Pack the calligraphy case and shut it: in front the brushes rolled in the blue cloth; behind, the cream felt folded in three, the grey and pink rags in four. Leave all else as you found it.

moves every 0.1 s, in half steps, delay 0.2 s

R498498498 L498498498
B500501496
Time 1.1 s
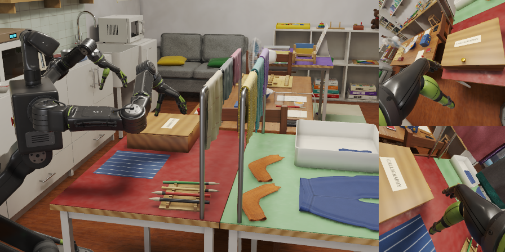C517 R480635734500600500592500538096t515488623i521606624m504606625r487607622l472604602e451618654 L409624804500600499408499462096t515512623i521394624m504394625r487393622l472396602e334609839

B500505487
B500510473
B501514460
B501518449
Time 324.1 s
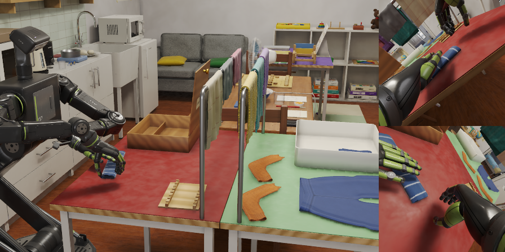C517 R426671658500600500589500546050t515514625i521579626m504580625r488580622l473582609e341615607 L409689700532594486413535536030t556396574i527356597m504347602r482356598l460377585e415655780

L532468505507486519500e531402487
L529462507507484519500e524404490
L525456508505480519500e516404488
L518452511503478517500e510402489
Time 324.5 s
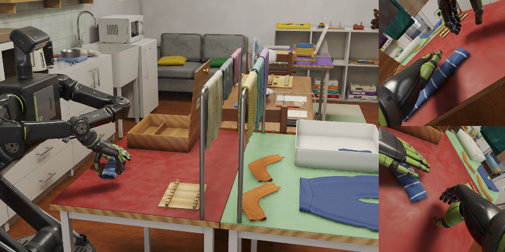C517 R426671658500600500589500546050t515514625i521579626m504580625r488580622l473582609e341615607 L417684700520598494407520529030t556396574i527356597m504347602r482356598l460377585e422634777

Re500504500 L512452512501478516500e503410492
L506452511501480516500e499422496
L503456509500482514500e495430495
L501464506498484510500e494444497
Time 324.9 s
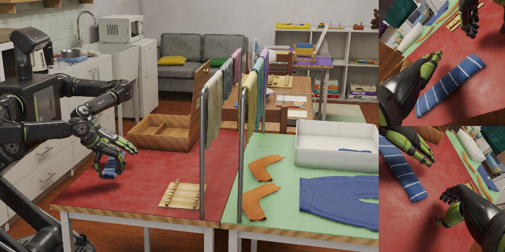C517 R426671658500600500589499546050t515514625i521579626m504580625r488580622l473582609e341616607 L420675703507600498401507513030t556396574i527356597m504347602r482356598l460377585e423615776

L499472506499488508500e493458495
L497478504499492504500e495472495
L497488504500496502500e497488495
hold
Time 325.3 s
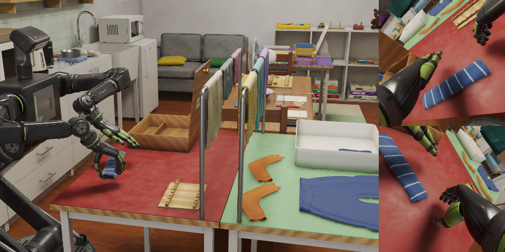C517 R426671658500600500589500546050t515514625i521579626m504580625r488580622l473582609e341616607 L420668704500600498400500502030t556396574i527356597m504347602r482356598l460377585e422605775

hold
hold
Lt502501500i500501501
Lt517517510i498509510m500505506r500501501
Lt522545528i496521519m500517514r502509509l502502503
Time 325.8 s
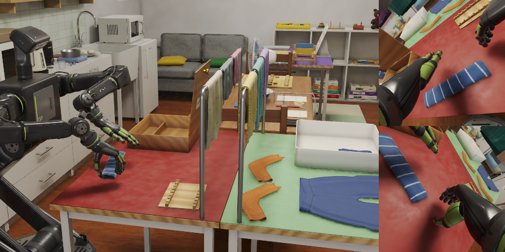C517 R426671658500600500589500546050t515514625i521579626m504580625r488580622l473582609e341615607 L420667704500600498400500501030t557397575i527357598m504347602r482356598l460377585e422605775

Lt503573543i495531523m500532520r503523518l504505506
Lt461589540i496523515m500535516r504529519l508511512
Lt444570524i498518509m500529509r503522513l509513512
Lt453543506r502516507
